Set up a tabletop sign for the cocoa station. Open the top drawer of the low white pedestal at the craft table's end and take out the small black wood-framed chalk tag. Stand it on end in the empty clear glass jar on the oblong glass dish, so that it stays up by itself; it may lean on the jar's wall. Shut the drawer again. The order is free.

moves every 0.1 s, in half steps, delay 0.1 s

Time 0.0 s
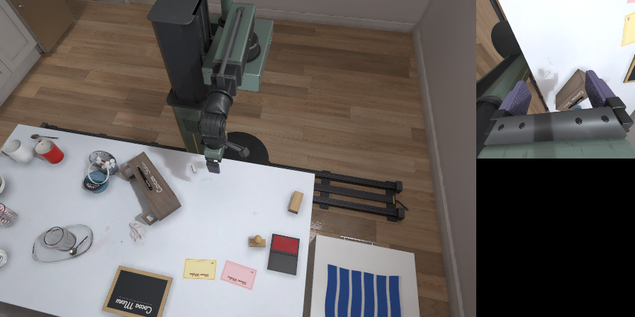C559 R473716381500600500478500402094e477667406

hold
B504500502
B515500507
B529500514
B542500521
B552500526
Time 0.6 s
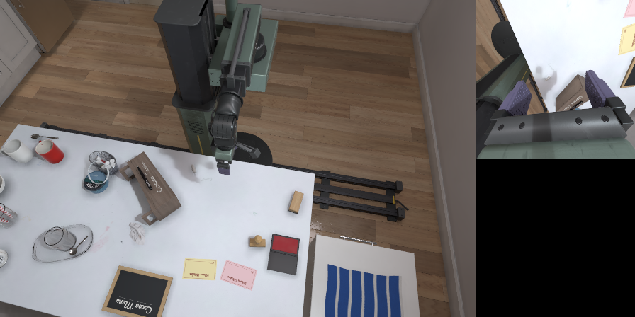C559 R485716379500600500481500402094e486667404

B558499529
B559497529
B556496528
B549495525
B539495520
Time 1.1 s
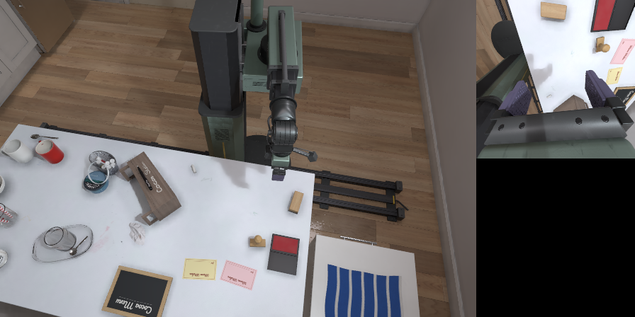C559 R529716373500600500492500400094e526667398

B527497514
B513498507
hold
hold
hold
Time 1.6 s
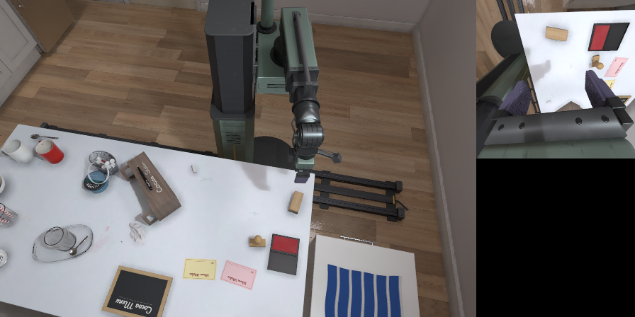C559 R542716371500600500495500400094e543667396

hold
hold
hold
R513500490496502507460
R528500477490506513460
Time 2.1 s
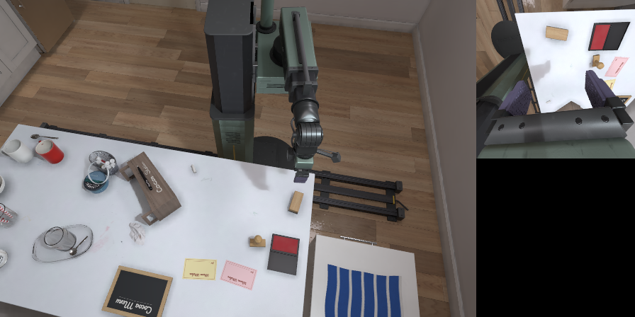C559 R542716371499600499495499400094e542667396

R546498466485508519460
R560494458479510522460
R578488450472510523467
R594482448465510522500
R602476454461508518500
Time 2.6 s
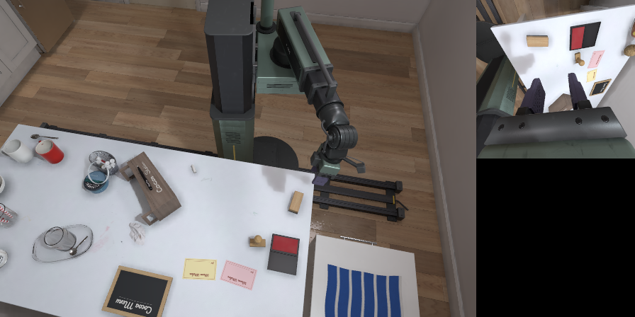C559 R559714360479596481488478403038e561667393

R605474459461504512500
R607472467462502508500
R611470474462500505500
R613468481462496499500
R611466488462494497500
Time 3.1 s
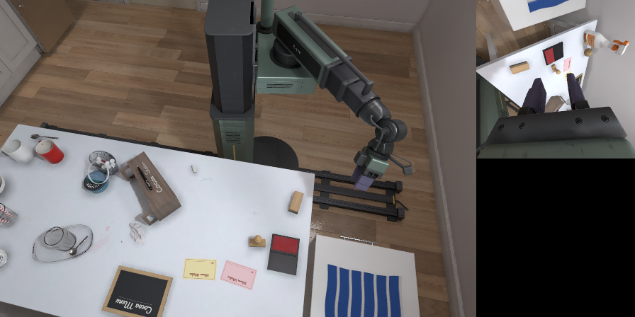C559 R589706350469581450489444418038e589667396

R613466495464494494500
R612466502467492491500
R598470505472490492500
R584474508477492492500
R564480508483494492500
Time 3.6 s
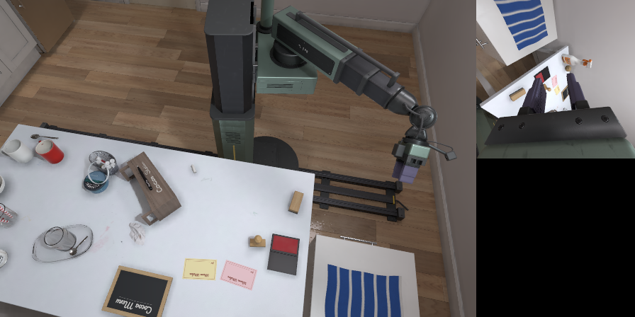C559 R618698350477563426489423437038e611667404

R548484507487494493500
R533488506490494496500
R521492504
hold
hold
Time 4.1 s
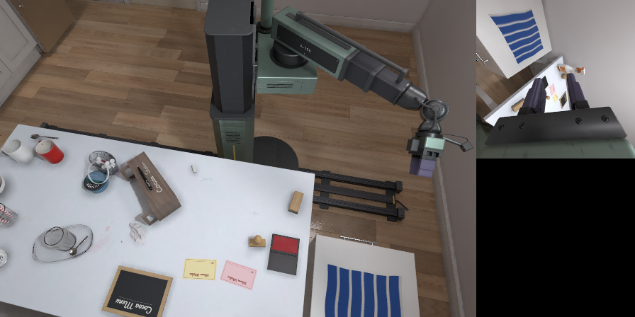C559 R628694351483557419489418445038e619667409

hold
R501500501
R501506501e499506501
R500516500e499516501
R499526499499500499500e497526500
R500534500e499534501
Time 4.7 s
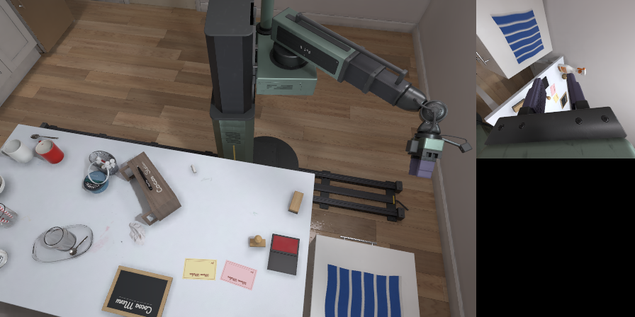C559 R628697351483557419488418444038e619668409

R500540500500500500500e500540500
R500548500e500542497
R500554500e500544497
R500554500e500544497
R500552500e500544497
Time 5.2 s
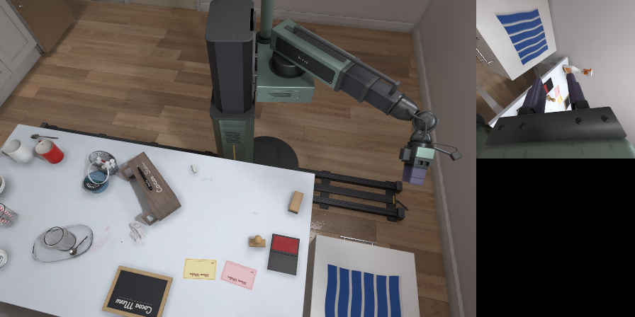C559 R628709351483558420488418444038e619679409

R500552500e499542499
R500550500e500542500
R500550500e500544500
R500550500e500542500
R500550500e500544500
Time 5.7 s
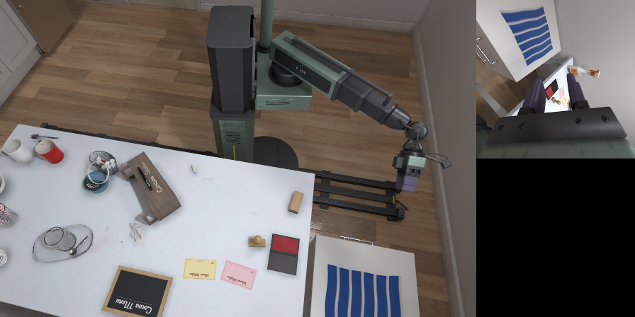C559 R628721351483558420488419443038e619692408

R500550500e500544500
R500550500e500544500
R500550500e500542500
R500550500e500542500
R500550500e500544500
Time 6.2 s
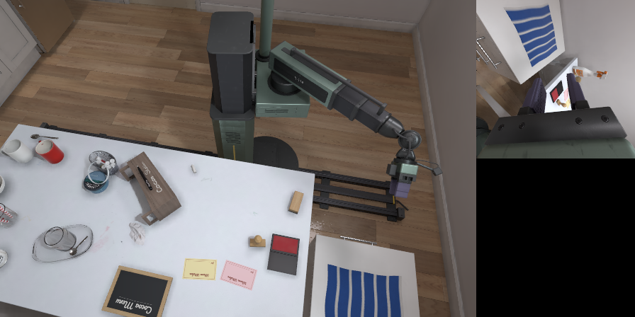C559 R628734351483558420488419443038e619704408

R500552500e499544499
R500552500e500544500
R500552500e500544500
R500550500e500542500
R500550500e500544500
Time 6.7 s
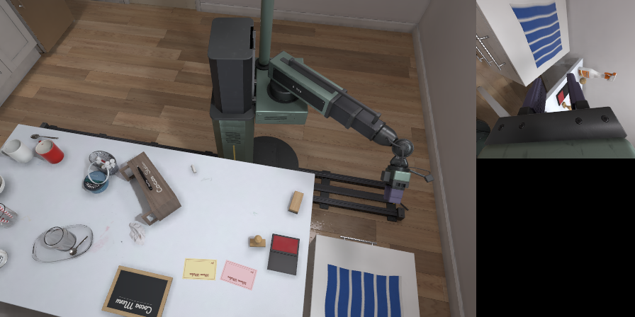C559 R628747351483558420488419443038e619717408

R500550500e500542500
R500550500e500544500
R500550500e500542500
R500550500e500544500
R500546500e500544500
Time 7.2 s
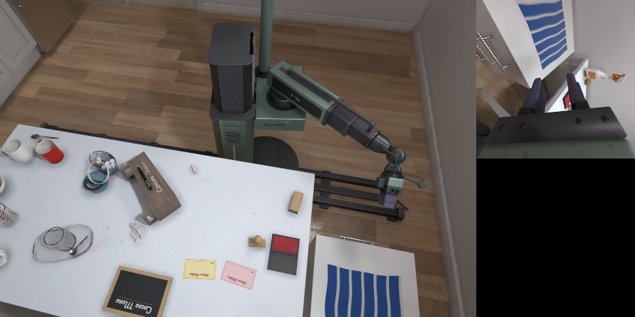C559 R628759351483558420488419443038e619729408

R500538500e500542503
R500528500e500532503
R500518500e501518501
hold
hold
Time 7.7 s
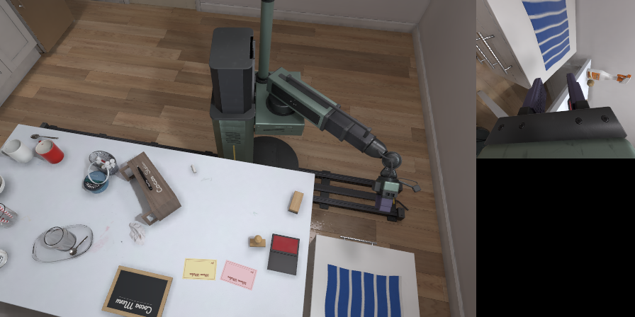C559 R628767351483557419488417445038e619739409

hold
R500504500
R500510500
R500518500e500518500
R500526500e500526500
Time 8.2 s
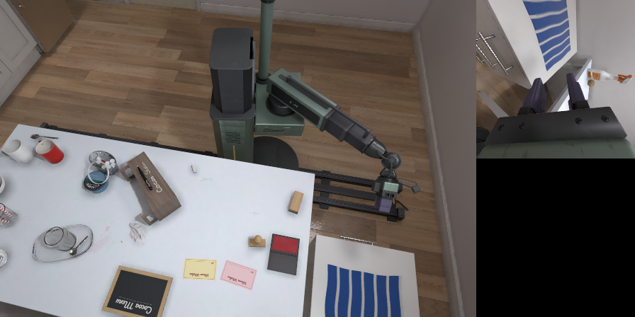C559 R628768351483557419488418445038e619740409

R500536500e500534500
R500542500e500540500
R500548500e500542500
R500556500e500544497
R500556500e500544497
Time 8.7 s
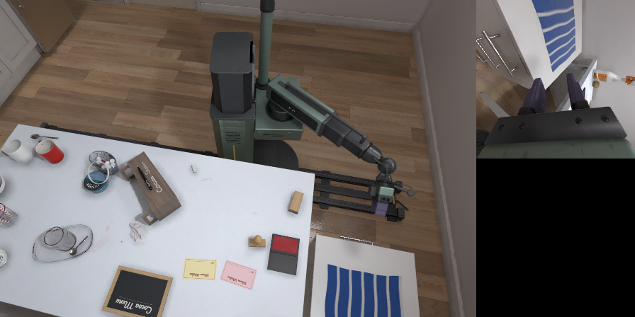C559 R628779351483557420488418444038e619750409

R500550500e500542500
R500550500e500544500
R500550500e500542500
R500552500e500544500
R500552500e500542500
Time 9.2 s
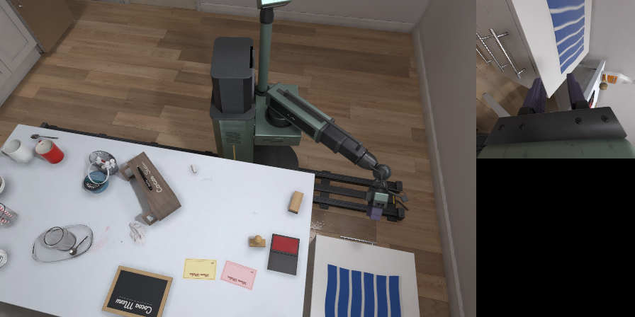C559 R628792351483558420488419443038e619763408

R500552500e500544500
R500552500e500544500
R500552500e500542500
R500552500e500544500
R500550500e500542500
